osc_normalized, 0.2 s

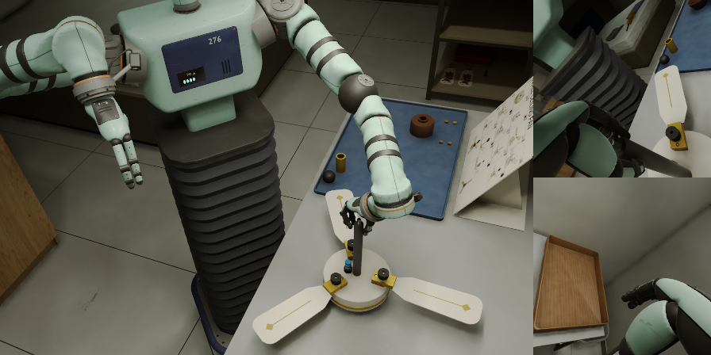R 471 -239 1411, 0 0 -100, 100 0 0, 81, tips 13 -10 103, 18 89 104, 3 90 105. L 487 198 1041, 0 0 -100, 96 28 0, 25, tips 14 -21 104, 17 -59 105, 3 -57 105. Base. Camera 1168 -222 1938, -71 22 -67, 38 92 -10

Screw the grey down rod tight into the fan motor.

[0.000, 0.000, 0.000, 0.000, 0.000, 0.000, -1.00, 0.000, 0.000, 0.000, 0.000, 0.000, 0.000, 0.000, 0.000, 0.000, 0.000, 0.000, 0.000, 0.000, 0.000, 0.000, 0.25, 0.000, 0.000, 0.000, 0.006, 0.010, 0.000, 0.000, 0.000, 0.000, 0.000, 0.000, 0.000]
